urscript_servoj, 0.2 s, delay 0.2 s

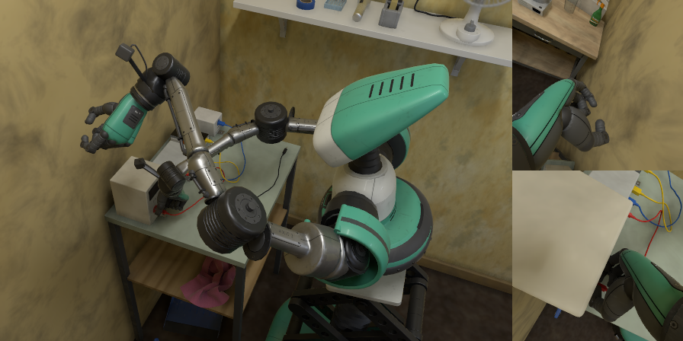R joints 97 -1 -98 59 -108 90 -22, 602 50 836, 25 34 -91, 3 -94 -35, 0, tips 17 36 106, 19 56 107, 7 45 63, -10 43 56, -21 42 51. L joints 142 34 -99 79 -114 106 -11, 625 260 1294, 88 7 -46, 27 -88 39, 14, tips 17 -27 107, 17 -67 108, 6 -44 74, -10 -40 66, -22 -39 60. Torso joints 202. Base. Camera 69 861 1901, 21 -70 -68, -94 -34 6
servoj([1.6898, -0.0212, -1.7182, 1.0333, -1.8824, 1.5724, -0.3874]) # right
rq_move(255) # right
set_thumb([0.017, 0.036, 0.106]) # right
set_index([0.019, 0.056, 0.107]) # right
set_middle([0.007, 0.045, 0.063]) # right
set_ring([-0.010, 0.043, 0.056]) # right
set_little([-0.021, 0.042, 0.051]) # right
servoj([2.4761, 0.5872, -1.7330, 1.3871, -1.9861, 1.8568, -0.1863]) # left
rq_move(218) # left
set_thumb([0.017, -0.027, 0.107]) # left
set_index([0.017, -0.067, 0.108]) # left
set_middle([0.006, -0.044, 0.074]) # left
set_ring([-0.010, -0.040, 0.066]) # left
set_little([-0.022, -0.039, 0.060]) # left
set_torso([0.202])
set_base([0.000, 0.000, 0.0000])

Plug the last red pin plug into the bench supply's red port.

servoj([1.6870, -0.0393, -1.7178, 0.9862, -1.8810, 1.5653, -0.4139]) # right
set_thumb([0.022, 0.063, 0.087]) # right
set_index([0.025, 0.031, 0.087]) # right
set_middle([0.007, 0.045, 0.064]) # right
set_little([-0.021, 0.042, 0.052]) # right
servoj([2.4741, 0.5847, -1.7338, 1.3826, -1.9867, 1.8548, -0.1876]) # left
set_thumb([0.017, -0.027, 0.106]) # left
set_little([-0.021, -0.039, 0.059]) # left
